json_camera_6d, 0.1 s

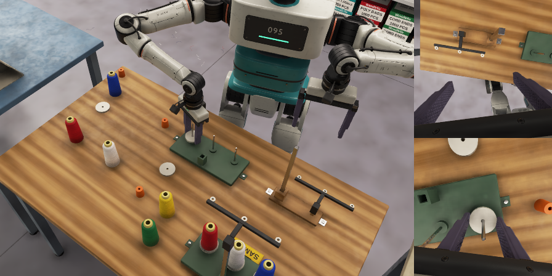R -54 -11 1456, -4 65 76, -58 -64 51, 56. L 336 -32 1164, -3 64 76, -95 -25 17, 128. Base. Camera 1144, 3 -64 -76
{"right": {"position": [-0.054, -0.011, 1.456], "rotation": [-0.817, 0.418, -0.397, -0.575, -0.636, 0.515], "gripper": 0.056}, "left": {"position": [0.336, -0.032, 1.164], "rotation": [-0.300, 0.723, -0.622, -0.953, -0.249, 0.170], "gripper": 0.128}, "base": [0.000, 0.000, 0.000]}

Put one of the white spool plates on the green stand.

{"right": {"position": [-0.054, -0.012, 1.456], "rotation": [-0.817, 0.418, -0.396, -0.575, -0.636, 0.514], "gripper": 0.070}, "left": {"position": [0.336, -0.033, 1.164], "rotation": [-0.300, 0.723, -0.622, -0.953, -0.249, 0.171], "gripper": 0.128}, "base": [0.000, 0.000, 0.000]}
